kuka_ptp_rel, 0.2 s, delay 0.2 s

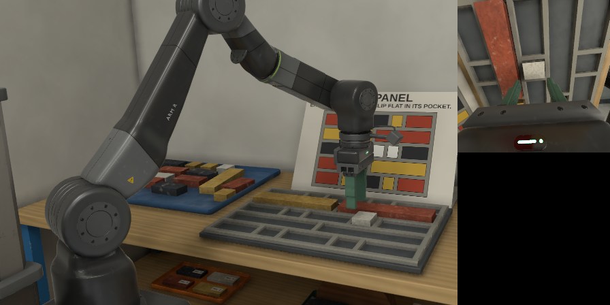R joints 26 46 70 0 64 -115, 549 -316 71, 0 0 -100, -100 2 0, 54. Torso joints 429. Base. Camera -540 -657 440, 83 51 -22, 51 -86 -6

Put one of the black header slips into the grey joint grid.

PTP_REL {A1 -5.00, A2 -1.89, A3 2.85, A4 -0.09, A5 -0.98, A6 5.53}
